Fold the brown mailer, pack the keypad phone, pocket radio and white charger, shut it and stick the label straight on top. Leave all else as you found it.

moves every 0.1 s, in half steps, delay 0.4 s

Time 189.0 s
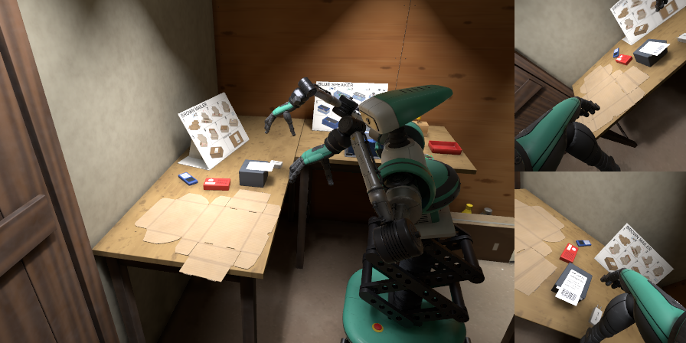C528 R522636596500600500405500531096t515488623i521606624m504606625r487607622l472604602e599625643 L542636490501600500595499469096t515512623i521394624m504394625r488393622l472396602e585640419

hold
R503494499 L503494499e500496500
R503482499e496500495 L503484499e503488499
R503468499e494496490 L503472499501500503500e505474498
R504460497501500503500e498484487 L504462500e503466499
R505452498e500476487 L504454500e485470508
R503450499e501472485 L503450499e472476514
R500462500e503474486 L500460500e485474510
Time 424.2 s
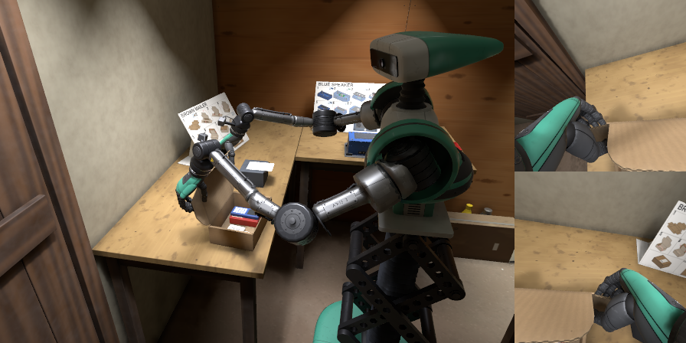C528 R468650543506593463425529559019t515529624i521563625m504563625r487568622l473565609e563619572 L450651483525593528595472509021t515473624i521437625m504437625r487438622l473432610e522626418

R503498499500512500500t499500500i500495500m500495500 L503498499500488500500t500496500i500506500m500505500l500500499
R504498497500518500500i500494500m500500499 L504498500500482500500t500499500i500503500m500501500l500502499
R505500496500520500500t501514495i499494497m501496497r500497499l500499500 L506498501500480500500t501487496i500506497m500502498r500501500
R506500494500518500500t504528488i499489494m501493496r500496499 L508498502500482500500t503474489i499511493m500505496r501503499l501502500
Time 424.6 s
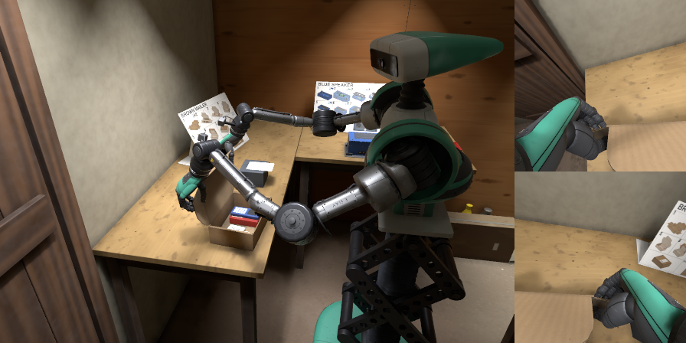C528 R468650543506593463425529559008t515534625i521557625m504557625r487568622l472564609e563619572 L450651483525593528595472509011t515469624i521443626m504443625r487439621l472439610e522626418

R505498491500512500500t506536482i499485491m501489495r501495498l501498500 L507498504500488500500t505465483i499515491m501508495r501504499l502503499
R503496490500506500500t505532484m501488495r501496499l501497499 L505498507500494500500t505470485i499512493m501509495l502504499e498498499
R499498488i499484492m501487494 L505498507t505471486i499514493m501510495
R498498487t507529485i502483491r500498500l503496499 L504498509m500511495r500502499
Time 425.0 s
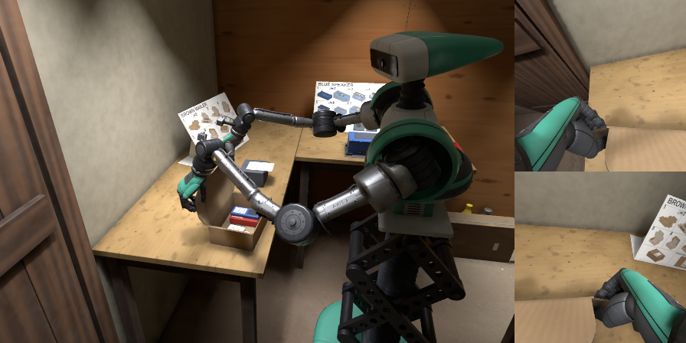C528 R469650543502593463432529568003t514535624i521551625m504557625r487567622l472565609e564619572 L450650483522593530594472520005t514467624i521449625m504447625r487439621l471439609e523627418

R499496486i501483491l505497500 L507496513
Rr500498500 Li496515493l503503499
hold
R499498486
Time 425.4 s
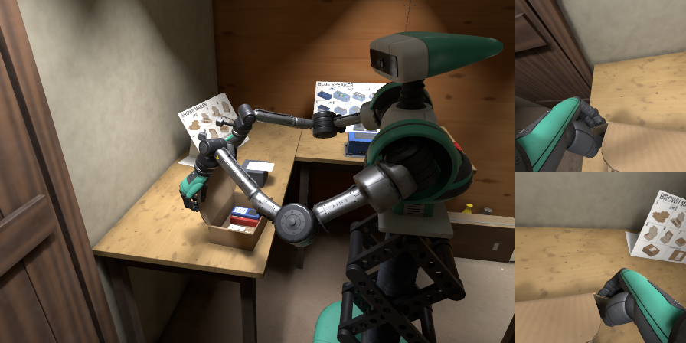C528 R469650542500593463437528572000t513541623i518552624m505556625r488563621l470564609e563620571 L451651483520593531593472525000t515462622i523451623m505447624r488442621l471440609e523627418

Rt507528485r500497499 Lt506473487i498517491r500501500l502502500
hold
hold
hold
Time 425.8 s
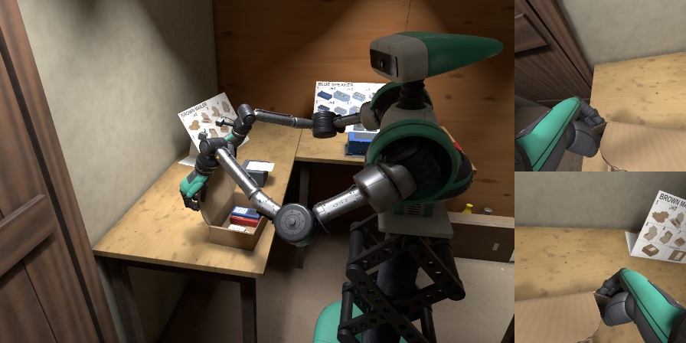C528 R469650542500593464437528572000t513541623i521552624m505556626r488563621l470564609e563620571 L452650484520593531592472526000t514461622i522450624m503446625r488442620l471441609e523627418

Rt507528486m500487493l505497499 Lt507473487r500501500l500502499
R499498490t504515494i499491496m500493497r500499500l502499499 L504500509t504486495i499509496m501506497l500501500
Rt499500500i500499500m500500501r500501500l499500500 L505500507t499500500i500501500m500501500r500500499l500499500
R500498496t500499500i500501500m500501500l499501500 L504498502t500501500i500499500m500499500r500499500
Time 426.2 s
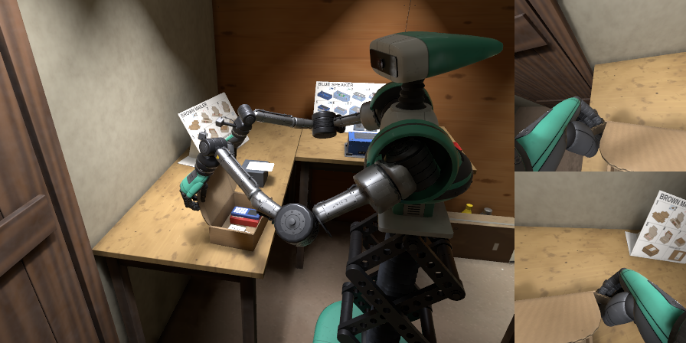C528 R469650542500593464437528572000t514542623i521552624m505556625r488562621l471563609e563620571 L451650484520593531592472526000t513461622i521450624m503447625r488443620l472441609e523627418

R504498502t500499500i500501500m500502500r500502500l499502500 L502498496t500501500i500498500m500498500r500498500l500498500
R505498512t502499499i500502499m500502499r500503500l500502500 L498500487t501501500i500498500m500498500r500497500l500498500
R507498517t501498500i500503500m500503500r500503500l499502500e509494514 L494500481t501501500i500497500m500497500r500497500l500498500
R510498528t501491500i500510501m500509500r500509500l501508500 L493500471t502508500i500489501m500490500r500491501l500495500
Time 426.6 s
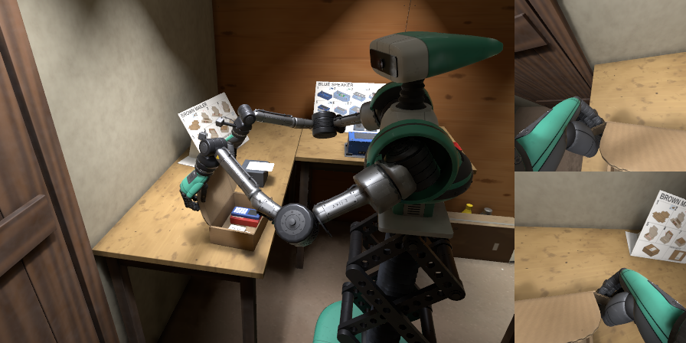C528 R469650542500593463437528572000t514541623i521553625m505557626r488561621l471564609e563620571 L451650484520593531592472525000t513462623i521450624m503446625r488443620l472441609e523627418

R513498543t501483501i500516501m500513500r500512500l501512500 L489500458t503516500i500483501m500487500r500490501l500490500
R516500554t501479501i500519501m499516500r500519500l502517500 L484500446t503522500i500479501m501482500r500485501l498483500
R517498561t501480501i500520501m499517500r500519500l501515500 L481498438t501520500i500479500m501482500r500483501l499481500
R511500551501492503500t500485500i500516500m499514499r500515500l502511500 L482500449501508503500t500513501i500483500m501484500r500486501l500484500
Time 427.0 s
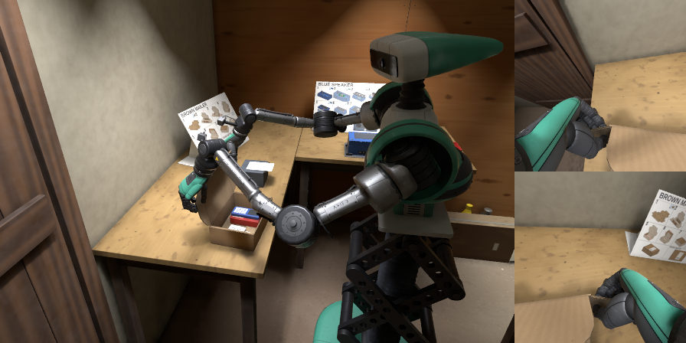C528 R470650544500593463436529572006t514537623i521555624m505560626r488566621l470567609e564620573 L451650481520593531593472525006t512466623i521447624m503443625r488439620l472437609e523627416

R499502527504478505500r500506500l502504500 L485500478499520506500t500506501r500489500
R489502508505468507500t500496500m500504500r500500501l501502500 L486502501500530509500r500495500
R484502500505466507500r500497500l500499500 L485502508499534511500r500499499l501500500
R484502500505466507500r500496500 L486502506499536511500r500501500
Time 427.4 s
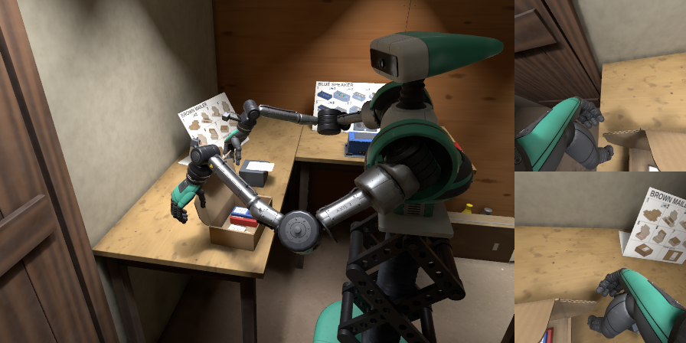C528 R473650554500593463436529572043t515517624i521575626m504576626r488584621l471584610e569619578 L448650471520593532593471525045t515485624i521426625m504425625r488424622l471421610e524627410

R486500501506464510500r500496500l500499500 L487502507500536509500
R486500501506464510500l500499500 L487500507500534509500
R486502501505466507500l499503499 L487500507499534511500
R486502501505466507500 L487502507501534512500
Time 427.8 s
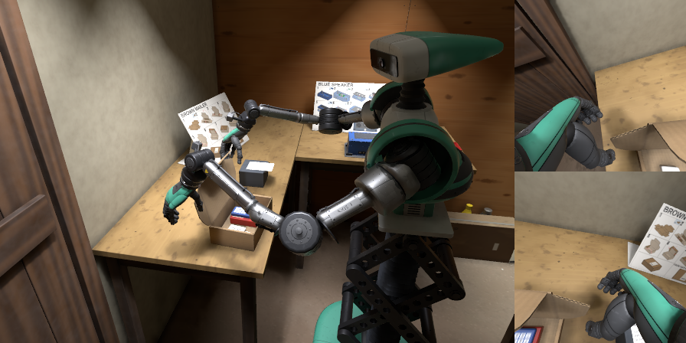C528 R471651558504594466420523556061t515509624i521584625m504585626r488589622l473587610e571619580 L444651469521594526598478503061t515492625i521415625m504416625r488414622l472412610e524626408

R486502501504466509500 L487504507501534510500
R485502503504466509500 L487502507500534509500
R485502503506466510500 L487500507499534511500
R487502502507466508500 L487502507499536511500
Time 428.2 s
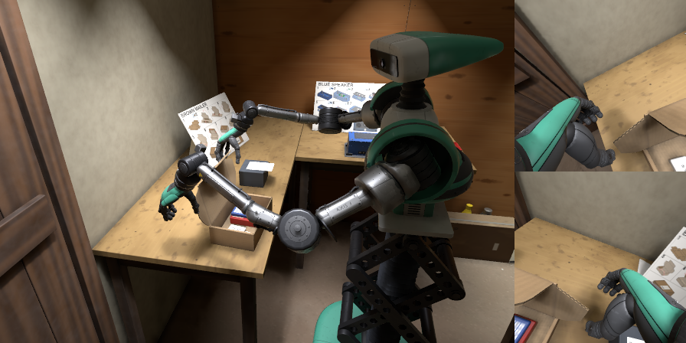C528 R468651559506596472407516533061t515509624i521585625m504585626r488586622l473583611e570619580 L441651470520596521596485477061t515492625i521415625m504416625r488415622l473412610e523625409

R487502502505464507500 L487504507499536511500
R486500501504464509500 L487502507501534512500
R486502501504466509500l500499500 L488502505500534509500
R489502499505474507500l499504499 L491500504501526507500
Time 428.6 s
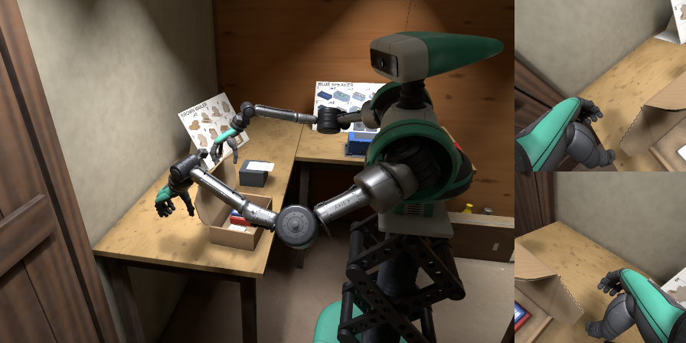C528 R465652559506597478401508508061t515509624i521585625m504585626r488585622l473584611e569618579 L438652471518597516588492453061t515492625i521415625m504416625r488415622l473412610e522623411

L496498503500512504500
R500498500l499506498
R502498501500500500500l500500499
hold
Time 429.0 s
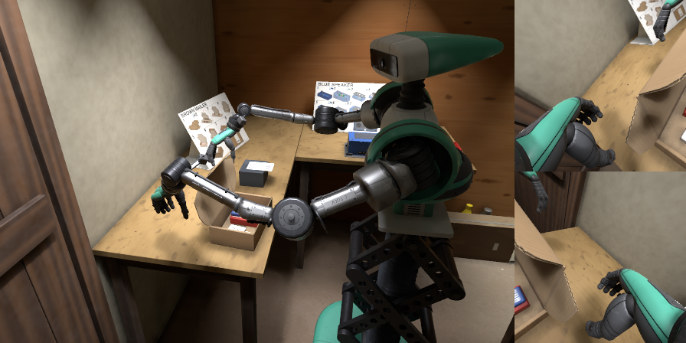C528 R462652560506598483401503483061t515509624i521585625m504585626r488585622l474582611e566617576 L435653473514598512573497432061t515492625i521415625m504416625r488415622l473412610e520620415

Rl500499500
R499498488499500502500l499506498e503498506 L505498507502500501500
R501494469499500506500e508504506 L518496521504500505500
R503492461493500505500e506510501 L525494529509498500500
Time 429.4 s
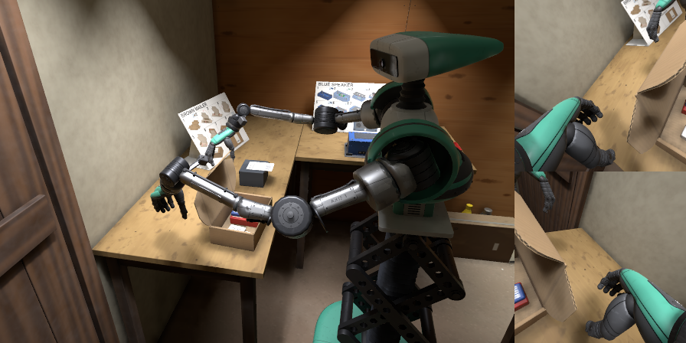C528 R461652560505599484402502480061t515508624i521585625m504585626r488585622l473583611e565617576 L435652473513598511571498430061t515492625i521415625m504416625r488415622l473412610e520620416

R501494464484500500500e498508492 L523494528514498491500
R504500471481500497500e498508495 L522498523514500487500
R513498475484500496500l500499500 L525498513511500488500
R523494478486500497500l499503499 L529494504510500490500
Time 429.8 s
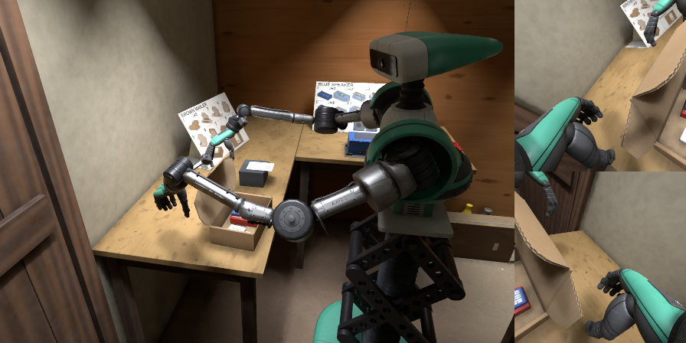C528 R461652556503598483402499480061t515509624i521585625m504585626r488585622l474583611e566617576 L437652476512598513571501430061t515492625i521415625m504416625r488415622l473412610e520622415

R527492478488500498500 L533492502510500490500
R527492476484500496500t502500500 L536494506513500489500
R521494473478500495500l499505498 L534494509515500485500
R517496468480500496500 L532496517515500485500
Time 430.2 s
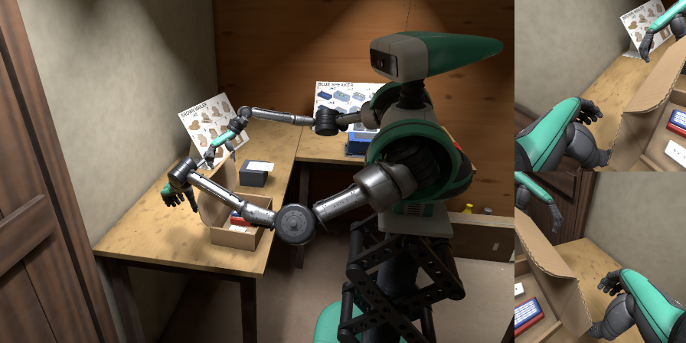C528 R462651550504596472402499480062t514508624i521585625m504585626r488585622l474583611e567619576 L442651480519596521572501430061t515492625i521415625m504416625r488415622l473412610e522624414

R511496463486502497500 L529496527511500488500e506510497
R504496459492500498500 L526496532506500494500
R499496456 L522496535
R497498467 L516498529
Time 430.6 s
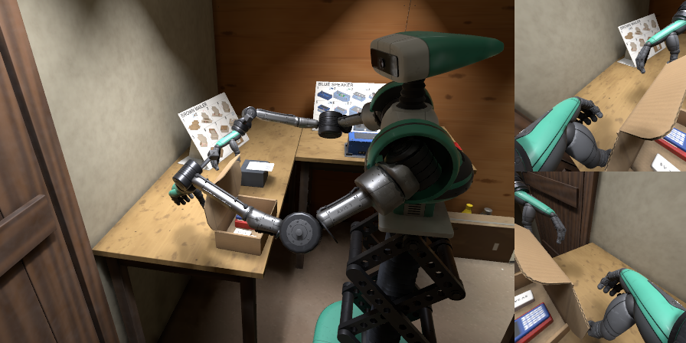C528 R468649543507591459402498480061t515509624i521585625m504585626r488585622l473583611e570622578 L450650482528591531572502431061t515491625i521415625m504416625r488415622l473412610e524628412

R498500483
Rt501500500 L501500503
hold
hold
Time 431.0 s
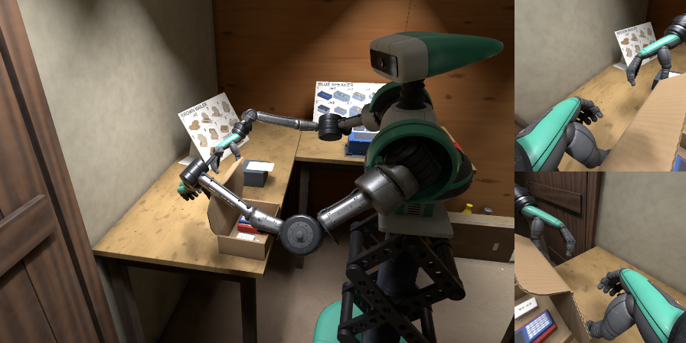C528 R469649535508588454402498480061t515509624i521585625m504585626r488585622l474584611e570624576 L455649489531589534572501431061t515491625i521415625m504416625r488415622l473412610e525630412

R487498507t500506500i500494500m500494500r500495500l499502499 L483498502t500495500i500506500m500505500r500505500l500504500
R474496515498502499500t500511500i500489500m500489500r500489500l499496499 L467496498t500489500i500511500m500511500r500511500l500509500
R484492530495512497500t499512500i500488500m500488500r500488500l499496498 L454494468501498498500t500489500i500512500m500512500r500512500l500510499
R506490544488520496500t500508499i500496500m500498499r500494500l499494498 L450490432504494497500t500498500i500501500m500501500r500506500
R520486552487524495500t501521495i500490498m500495498r500496500l499495499 L466488416506482492500t501486498i500507499m500503500r500504500l500505500
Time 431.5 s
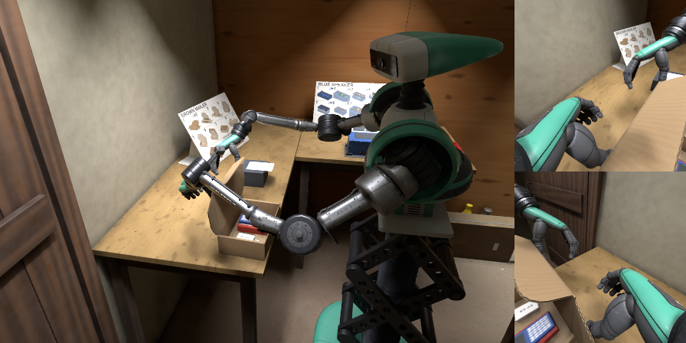C528 R469649534508589454402499480061t515509624i521585625m504585626r488585622l474584611e570625575 L456649490531589534572501431061t515491625i521415625m504416625r488415622l473412610e525630413

R522484548485526494500t500501500i500498500m500497500l500501500 L486488413508474489500t500498500i500502500m500502500l500502500
R523486542485526494500t500505500i500495500m500496500l500498500 L497492417511470488500t500497500l500502500
R522488535485524494500t501510498i499492499m500494500 L498492419512470486500t500492498i500505499m500504499
R522490523487524495500t500495501i500502500m500500501l500497500 L499494422510470485500t500501500i500499500m500501500
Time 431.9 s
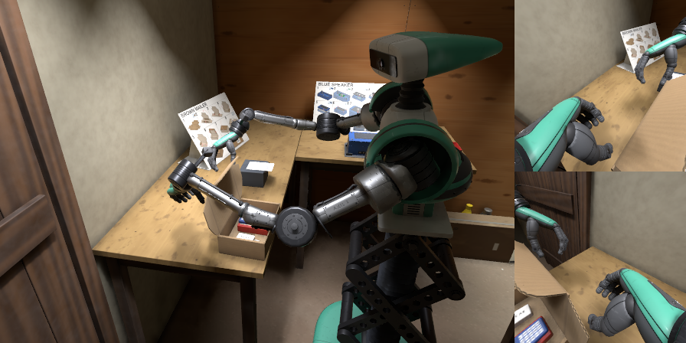C528 R466647540506586450401500488039t515520624i521573625m504574625r488574622l473578609e569624576 L447648484532588536573501432041t515482625i521426625m504426625r488426622l473423609e522625414

R525492509487524495500m500501500 L502494428510470485500i500499500
R527494496485524494500e541506522 L512494443512468486500
R529496488485524494500m500501500 L526492460512468486500
R530496487485526494500 L538492480512470486500e548518449
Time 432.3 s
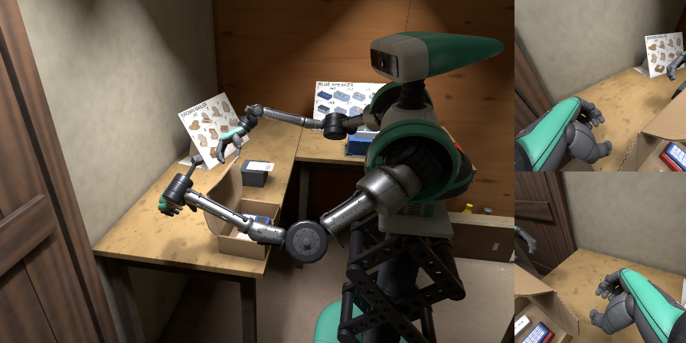C528 R470644548499580440400504507025t516529623i521568625m504571625r488572622l472576609e577626582 L445646466531581549586498449033t515477624i521429625m504428625r488428622l473425609e527628403

R529496484485526494500 L548492494510472485500
R529496484485524494500 L551492502510472485500
R527496483487522495500 L546492502511474488500
R516496491490514497500 L529496502506484492500
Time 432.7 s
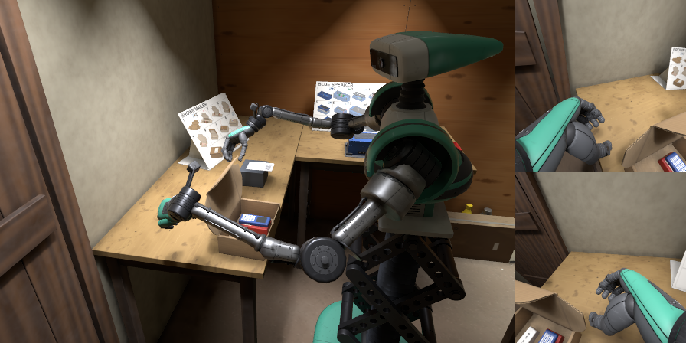C528 R475643548490574433403509524034t515522624i521572625m504572625r488572622l472574609e586627586 L447644454525574562595492470035t515478624i521428625m504429625r488428622l473426609e535632392

R505498496496504498500
L499500502
hold
hold
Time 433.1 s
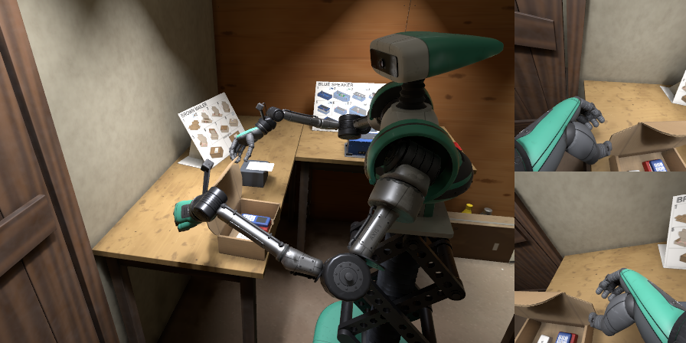C528 R481642545480567428410516540035t515522624i521572625m504572625r488572622l472574609e594629589 L457642454518567572598484490035t515478624i521428625m504429625r488428622l473426609e545635383

hold
L503498499
hold
hold
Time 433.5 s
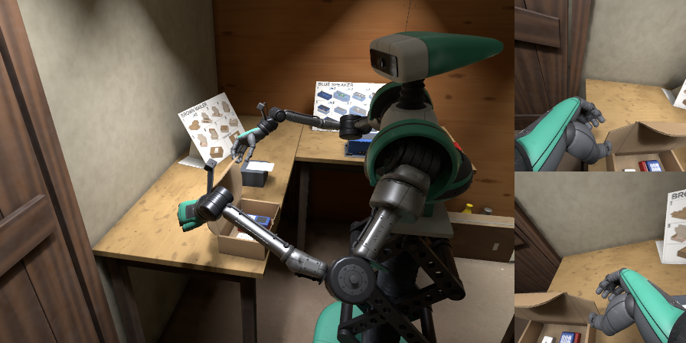C528 R482642544479566428411517542035t515522624i521572625m504572625r488572622l472574609e594629589 L458642454517566573598483492035t515478624i521428625m504429625r488428622l473426609e546636382

hold
R493512487499496497500t500505500i500497500m500495500r500495500l500495500 L499512515501504498500t500495500i500504500m500504500r500506500l500505500
R486524475497492496500 L499526531502508496500
R486530467t500505500i500496500m500495500r500495500l500495500 L502532538i500504500m500504500r500506500l500505500
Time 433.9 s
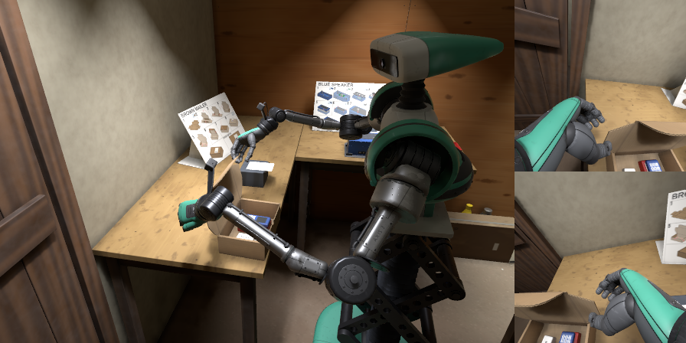C528 R482641544479566428411517542035t515522624i521572625m504572625r488572622l472574609e594629589 L458642454517566573598483492035t515478624i521428625m504429625r488428622l473426609e547636382

R488528467t500504500i500497501m500495500r500495500l500495500 L507528533t500496500i500504500m500504500r500506500l500505500
R495522472t500504500i500497500m500495500r500495500l500495500 L509522525t499496500i500504500m500504500r500506500l500505500
R497514480t500504500i500496500m500495500r500495500l500495500 L508514518i500504500m500504500r500506500l500505500
R499508488t500504500i500494500m500494500r500495500l500494500 L504508509t500496500i500504500m500505500r500506500l500505500
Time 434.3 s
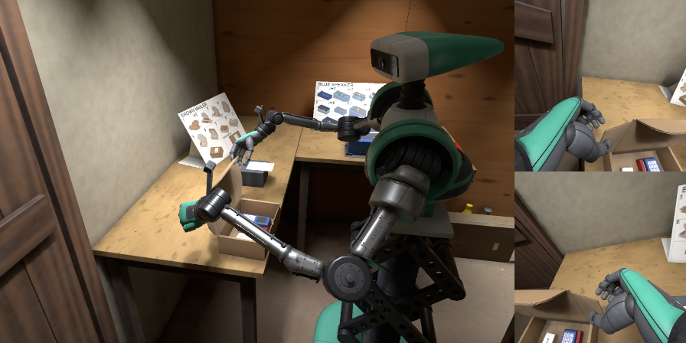C528 R480645541483565426410519538027t515526624i521569625m504568625r488568622l472570609e592630587 L458646458521565573598481489027t515474624i521432625m504432625r488433622l473430609e545637384

Rt500504500m500495500r500495500l500494500 Lt500496500i500504500m500504500r500506500l500504500
Rt499504500i500495500m500494500r500495500l500494500 L499500502t500496500i500504500m500505500r500506500l500504500
Rt499504500i500494500m500494500r500495500l501494500 Lt500496500i500504500m500505500r500506499l500505500
Rt500504500i500494500m500497500r500495500l501494500 Lt500496500i500504500m500505500r500505499
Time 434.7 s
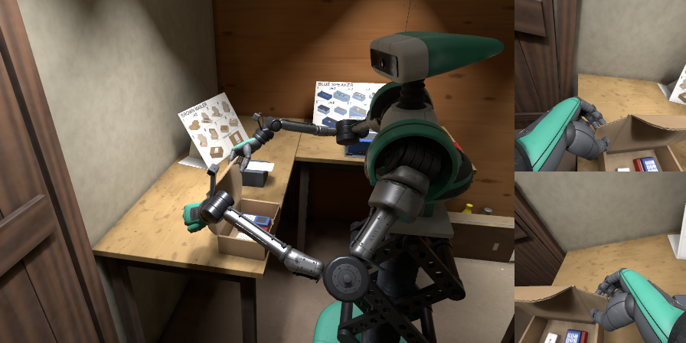C528 R479649535483565426410519538018t516530624i521565625m504562626r488563622l472564609e590633584 L460650463521565573598481489019t515470624i521436625m504436625r488440622l473435609e546639387

Rt500504500i500494500m500500499r500494500l500495500 Lt500496500i500505500m500505500l500505500
Rt500505500i500494500l500497500 Lt500496500i500505500m500505500l500505500
R499500502t500505500i500495500r500499499 Lt500501500i500505500m500505500r500499500
R494500506t500501499i500498499r500498499l500498500 L494500506t500501500i500505500
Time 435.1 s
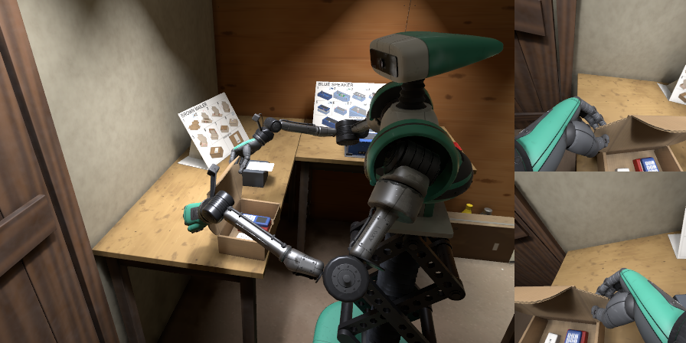C528 R479649535483565426410519538007t515535624i521558626m504556626r488557622l472557609e590633584 L460650464521565573598481489009t515465624i521441625m504442625r488447622l473441609e546639387

R487500511t501514495i499493497m500496499r500497499 L483500514t501491498i500503499m500501499r500501500l500503500
R477500522500502500500t503526487i499486493m501492497r500496498 L473500524500502500500t502477491i499509495m500504497r500502499
R468498530t505535482i498482491m501490496r501495498 L463498530t504466484i499514492m501507495r501504498
R463496535500502500500i498481490r501494498 L459498535498502499500t504467482i499518490m501510494r501505498
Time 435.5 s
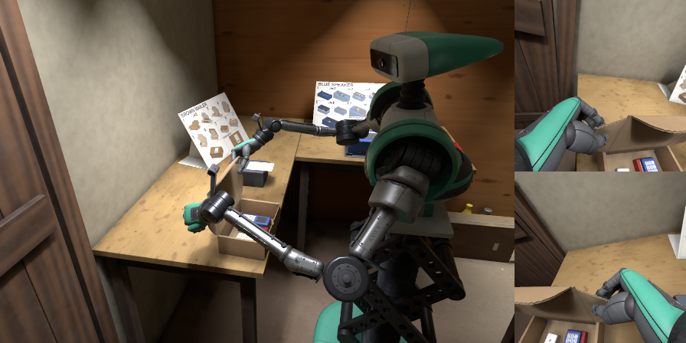C528 R478649535483565426410519538002t515538625i521553626m504556625r488554622l472553610e590633584 L459650464521565573598481489002t515464625i521446625m504448626r488448622l473446609e546639387

R466498534i496480490r501495498l500499500 L460498533t504468484i499519491l500501500
R473498524 L471498525t504469484r500504498
R484498517502506501500r501495498 L483498516499498502500
R500496504504518500500 L499496506496486503500m500510495
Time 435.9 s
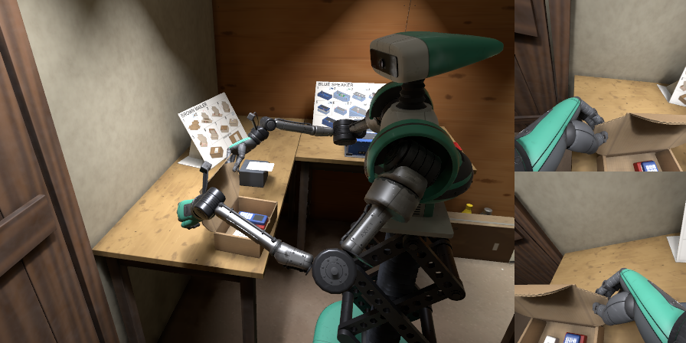C528 R473650540482565426410520539000t516541624i523553626m505553624r488552621l472551609e587633583 L453650469522565573597481487000t515459624i521447625m504448625r488448621l473449609e541639393

R512494495505530498500 L513496500495470502500
R520492488507536499500 L522494498495462502500
R519492485507538499500 L524492502494462503500
R516494483507538499500e505510496 L524494506494462503500
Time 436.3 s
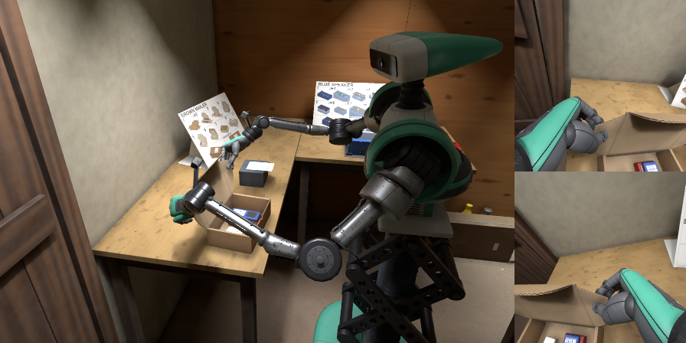C528 R468650545480566427411519542000t516541624i523553625m505553624r488552622l472550609e583631582 L447650474522566572597481488000t516459624i520447625m505448625r487449621l473449609e535637400

R513496480506538497500e495510488 L522496510495462502500
R513496475506538497500 L523496512496462500500
R512494473505538498500 L523496517495462502500
R510496469505538498500 L523496521493462501500
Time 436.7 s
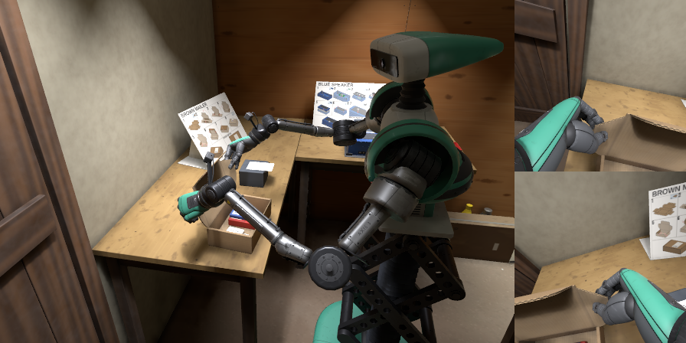C528 R471649544463570439426517565000t516541624i523553625m505553624r488552622l472550609e586633583 L451649474500570572597483516000t515459624i520447625m505448625r487448621l473450609e540640396

R506496467507538499500 L522496523493462501500e494512540
R503496465507538499500 L520498527495462502500e491510545
R500498466505538498500i496478489 L519498528495462502500
R497498467506536497500 L516500529496464500500t503469483i499521489r500500501
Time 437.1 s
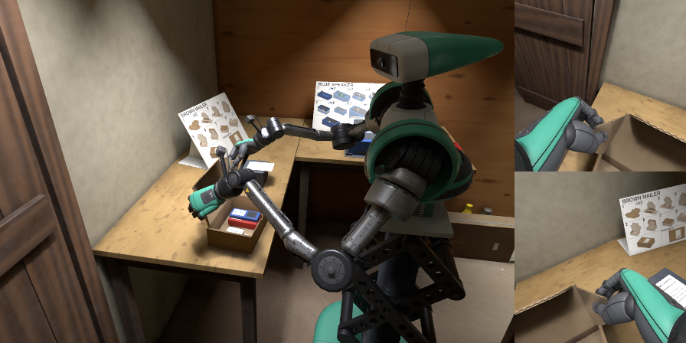C528 R473648541449573456448514584000t516541624i523553626m505553624r488551622l472550609e585636579 L454649475479573565589486544000t515459624i520447625m505448625r487449620l473450609e543644398

R496498469506534497500 L513498530496468500500
R497500476504520500500 L508498523496482500500t502469484i499521490r500501500
Ri497476488r500499500 L505498516
hold
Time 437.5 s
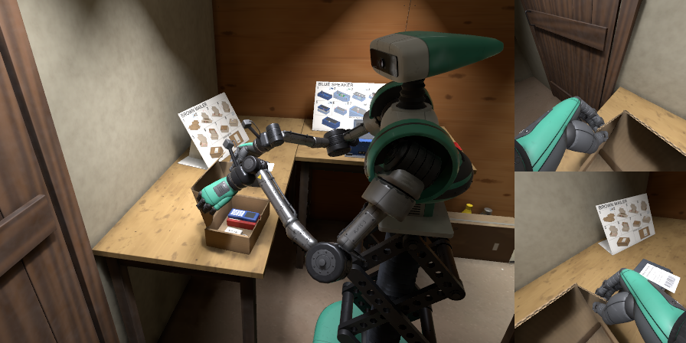C528 R473648536439576476475510596000t516541624i522554626m505552624r488550621l472550609e577638570 L457649479460576552572490569000t516459624i520446625m505448624r488452619l473450609e542646408

hold
hold
R500502491496490498500t502524488i499481491m500495497 L502500505504512497500t500477489i499516492m500507496
R499502493495484497500t500509497i500493498m500498499 L498500504505520496500t500492497i500506498m500502499
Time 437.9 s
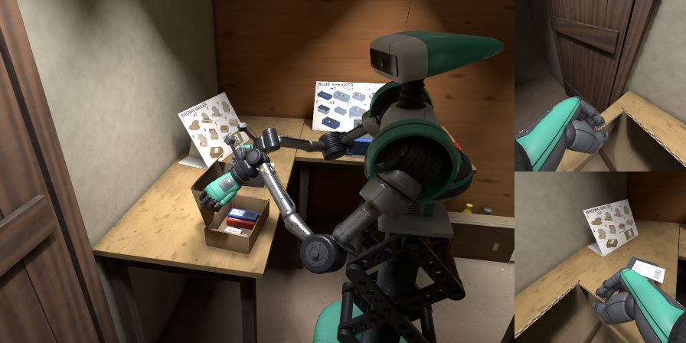C528 R473648535437576487488507599000t517541624i521555626m505552624r488548621l472550609e571638563 L457648481454577544563493578000t517459624i521445625m505448625r488452620l473450609e540647416

R500502496494482494500t500499500i501500500m500501500r500501500l500501500e508496518 L496500503503524495500t500501500i499500500m500499500r500499500l500499500
R502504496493480496500t501498500i502501500r500502500l500502500 L495500502503524495500i498499500m500498500r500498500l500498500
R503504504492474498500t500498500i501501499m500502500r500503500l500503500 L493502496505530496500t499502500i499499500m500498500r500497500l500497500
R504504509491466500500t500498500i500500499m500502500r500503500l500503500 L492502489506536497500t499502500i500499500m500498500r500497500l500497500
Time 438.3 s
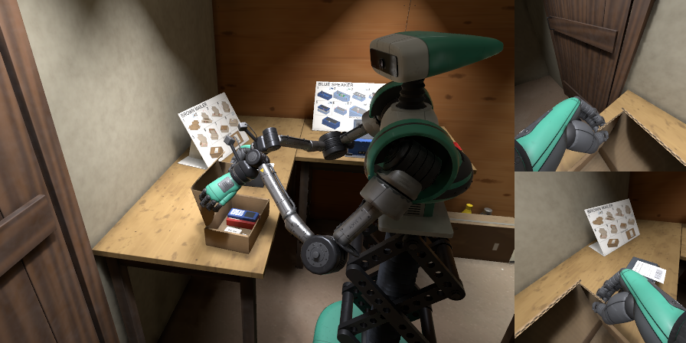C528 R473648534437576485485508599000t516541624i518555626m504553624r488548621l472550609e572638563 L457649480456577547565492575000t517460624i523445625m504448624r488452620l473450609e540647415

R502504513491462500500t500494500i501504499m500506500r500508500l500507500 L493502487507538495500t499506500i500496500m500494501r500492501l500494500
R501504514493462501500t499489501i500509499m500512501r500513500l500516500 L493502487509538496500t499511500i500488499m500488500r500486501l498486500e504486454
R499502518492462502500t499484500i500516498m500514500r500518501l500521500 L490502485508538498500t499516500i500485498m500487500r500481501l499481500
R498502517492462502500t499481501i500520498m500515501r499520501l500518500 L488502484507536499500t499518500i500480497m500484500r500479501l500483501
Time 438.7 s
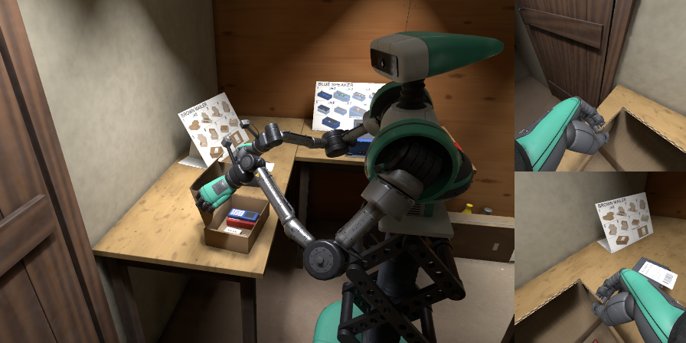C528 R473648535441576474473512596003t517539624i520559627m505554624r488550621l472552609e575638568 L456649480466577555576488564002t517462624i521442626m504446624r488451620l473448609e540646410

R496502516492464502500t499480500i500521498m500516501r499520501l501517500e525484534 L487502486508536498500t499519500i500478498m500484500r500479501l501482500
R497498519492464502500i500511500m500515501r500513500l501514500 L487500486505536498500t499514500i500487500m500484500r500484501l500485500
R503482529504466502500i500503501r500510500 L485484476498534504500i500495502r500491500l500489499
R509468539515466501500 L487468466488532509500l500494499
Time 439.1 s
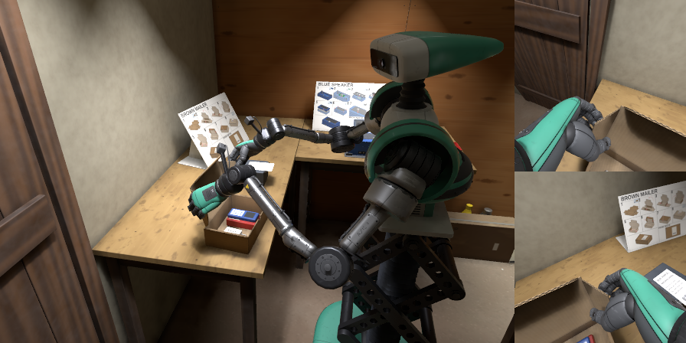C528 R474648537452574452445517582028t516527624i521572625m505568625r488566621l472570610e582637576 L455649477487573567592483536028t516474624i521430625m504434625r488434621l472431609e541644400

R509464541520466501500t500498500i500498501 L485464460483532514500i500502501
R505468537521468500500t500499500 L483470464482532513500l500499500
R494480533521468500500 L477482476482532513500
R482492529521468500500 L471492487482532513500
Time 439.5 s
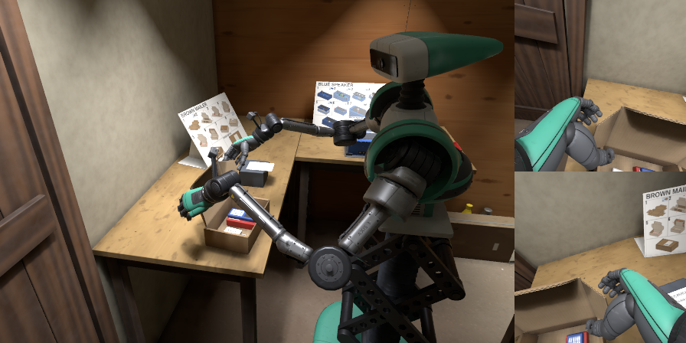C528 R474646542465573441425516564060t515510624i521586625m504584626r488583622l473587610e587633582 L453647474505572569598483511061t515491624i521413625m504417625r488415622l472414609e540640396

R475502525522468501500 L466500495483534511500
R474504522521466502500 L464504499483532511500
R474506515520466501500 L470508502483532514500
R476508507521468502500 L476510507483532516500
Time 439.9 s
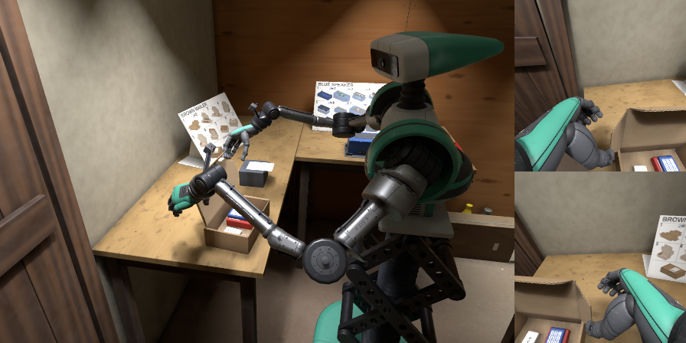C528 R475641549479582446412507546061t515509624i521585625m504584626r488585622l473587610e586626587 L449642467512582557599493488061t515491624i521415625m504416625r488415622l473412609e535633393

R480512496522468501500 L483514514481532515500
R481516490522468501500 L490516522482532513500
R480520482521468502500 L495518527483532514500
R482520479521468502500 L496518528483532514500
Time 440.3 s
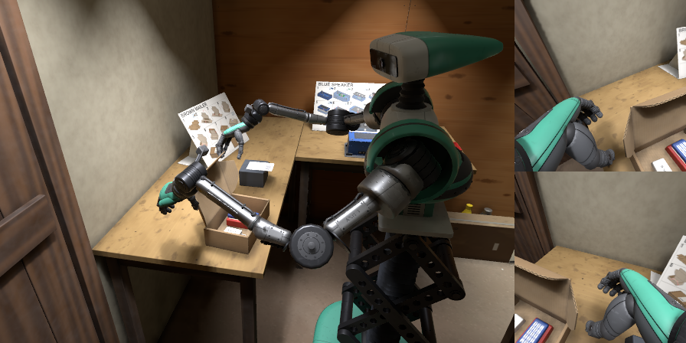C528 R470642554489588454404502526061t515509624i521585625m504584626r488585622l473587610e580623585 L443643466517588544595498467061t515491624i521415625m504416625r488415622l473412609e528628398

R483520477520468501500 L498518529483532514500
R485518478520470501500 L499518527484530512500
R491510486513482500500 L500512516489518508500
R497502496 L500504504496506503500
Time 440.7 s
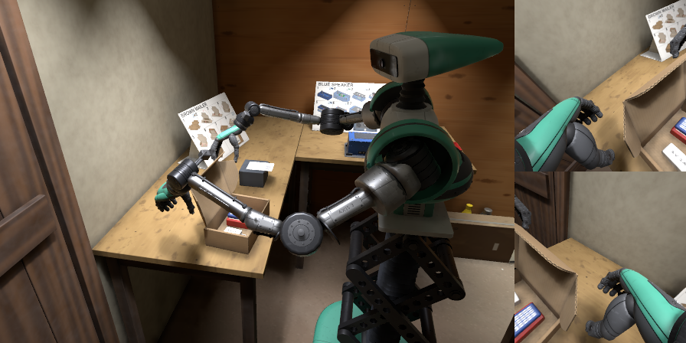C528 R465647552499595469400499499061t515509624i521585625m504584626r488585622l473587610e573620581 L440647470516595526582502443061t515491624i521415625m504416625r488415622l473412609e524624405

hold
hold
R501500485487500495500 L507500513507502488500
R502502471472500489500 L511500526516504475500
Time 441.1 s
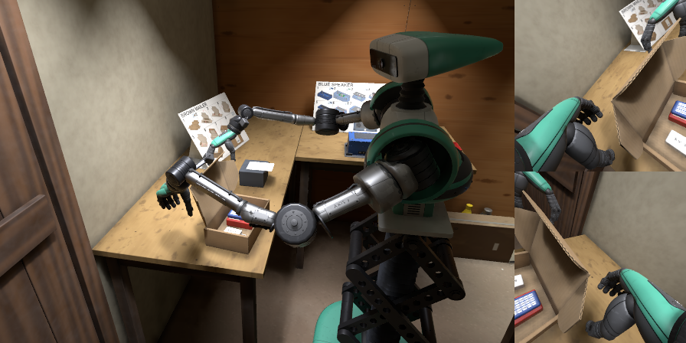C528 R463650549503598481402500482061t515509624i521585625m504584626r488585622l473587610e567619576 L440651474513598515571501429061t515491624i521415625m504416625r488415622l473412609e521622411

R502500467467502489500 L514498528520504472500
R504498468470502493500 L518498526519502478500
R506496463478500495500 L526498528516500483500
R505496457486500497500 L530494530511500488500
